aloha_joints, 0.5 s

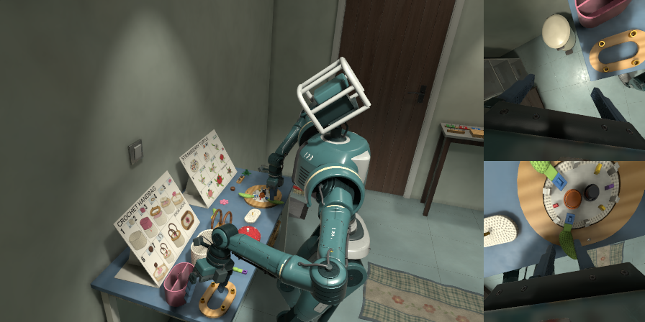R joints 12 92 -59 131 -124 56 69, 225 -366 55, 0 -1 -100, -32 -95 1, 37. L joints 31 79 -37 115 -116 80 -15, 426 417 189, 28 13 -95, -70 -65 -30, 110. Torso joints 421. Base. Camera 256 1146 1003, 8 -89 -45, -100 -10 2
[0.547, 1.372, -0.641, 2.011, -2.026, 1.395, -0.263, 1.00, 0.210, 1.612, -1.025, 2.294, -2.157, 0.972, 1.213, 0.34, 0.421, 0.000, 0.000, 0.000]

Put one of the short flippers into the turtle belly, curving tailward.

[0.547, 1.372, -0.642, 2.011, -2.026, 1.395, -0.263, 1.00, 0.392, 1.385, -0.895, 2.248, -2.176, 1.235, 1.186, 0.34, 0.421, 0.000, 0.000, 0.000]
